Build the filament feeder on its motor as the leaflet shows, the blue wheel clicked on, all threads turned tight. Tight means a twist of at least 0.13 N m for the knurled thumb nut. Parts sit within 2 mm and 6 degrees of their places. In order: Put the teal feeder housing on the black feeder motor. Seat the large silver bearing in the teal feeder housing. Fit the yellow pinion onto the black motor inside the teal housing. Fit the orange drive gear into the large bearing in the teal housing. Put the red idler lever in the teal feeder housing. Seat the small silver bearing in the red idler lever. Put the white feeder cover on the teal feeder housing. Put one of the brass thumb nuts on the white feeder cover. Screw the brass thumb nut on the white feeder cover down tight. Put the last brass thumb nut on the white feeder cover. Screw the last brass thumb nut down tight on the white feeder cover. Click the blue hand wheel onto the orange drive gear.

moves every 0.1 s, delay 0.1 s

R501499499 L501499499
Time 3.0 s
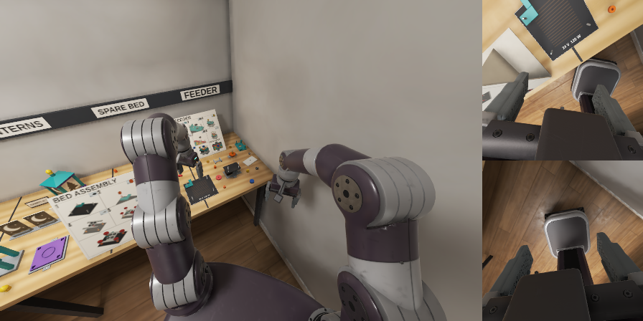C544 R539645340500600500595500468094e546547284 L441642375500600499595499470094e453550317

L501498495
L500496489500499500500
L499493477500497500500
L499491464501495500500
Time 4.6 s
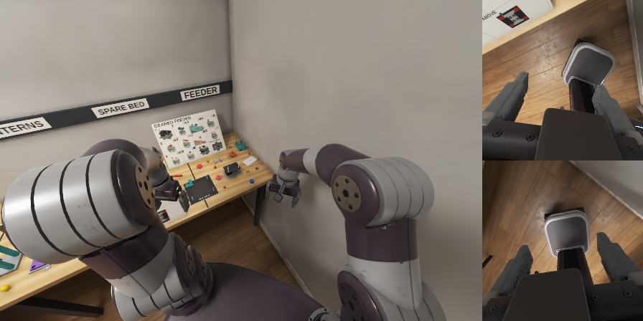C544 R539645341500600500595500468094e546547284 L438631326500600501600500491094e462535273

hold
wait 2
L501498498
hold
hold
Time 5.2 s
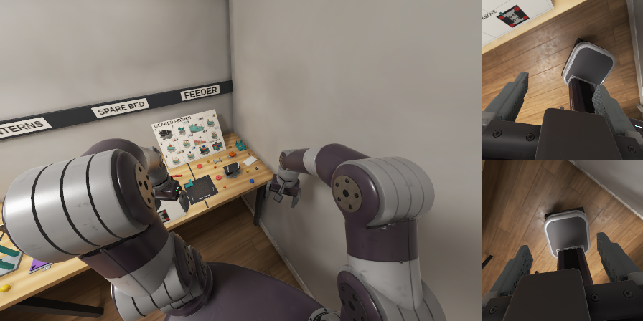C544 R539645341500600500595500468094e546547284 L438630326500600500600500491094e462535273

hold
B501500501
B505503506
B511507516
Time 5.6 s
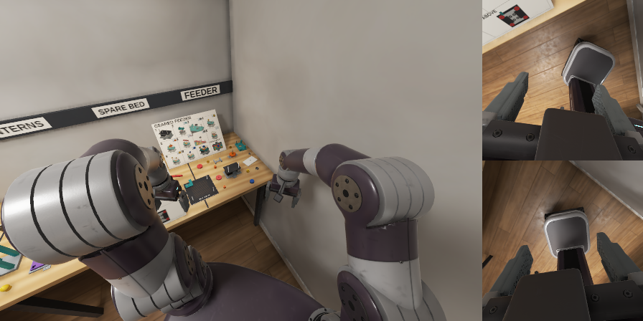C544 R539645341500600500595500468094e546547285 L438630326500600501600500491094e462535274

B519512527
B526517538
B532522547
L499501502 B538526555
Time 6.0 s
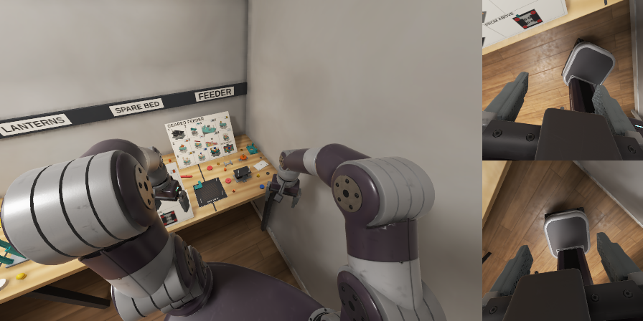C544 R538645341500600500595500468094e546547285 L438630326500600501600500491094e461535274

B543529562
R499500500 B546532569
B548534573
B550536575
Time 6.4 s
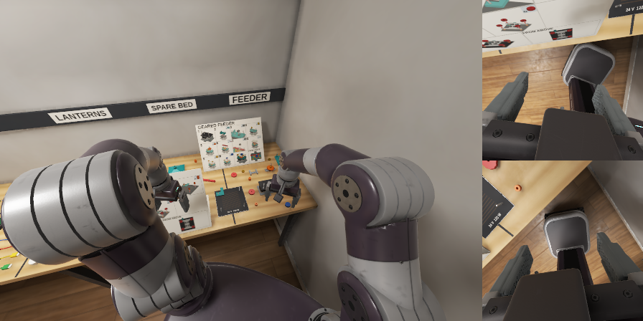C544 R538645341500600500595500468094e546547284 L437630326500600501600500491094e461535273

B552536576
B552536577
B550535574
B548534571
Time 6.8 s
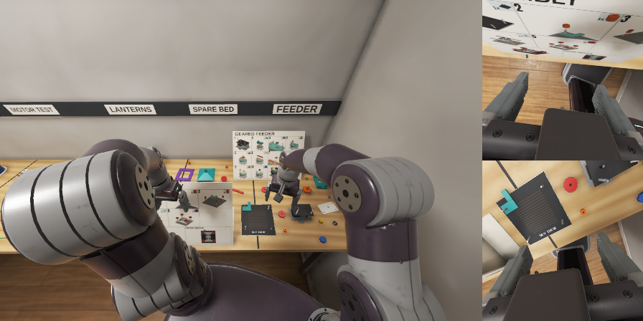C544 R538645340500600499595500468094e546547284 L438631326500600500600500491094e461535272

B544531566
B540528559
B535524552
B529519543
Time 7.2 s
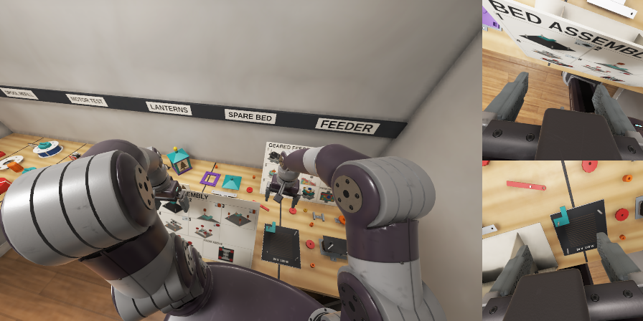C544 R539645340500600499595500468094e546547283 L438631325500600500600500491094e462535272

B523515533
B516510523
B508505512
hold
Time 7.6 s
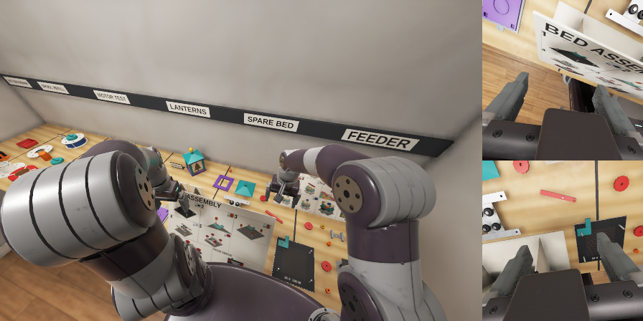C544 R539645340500600499595500468094e547547283 L438631325500600500600500491094e463535271

hold
hold
hold
hold
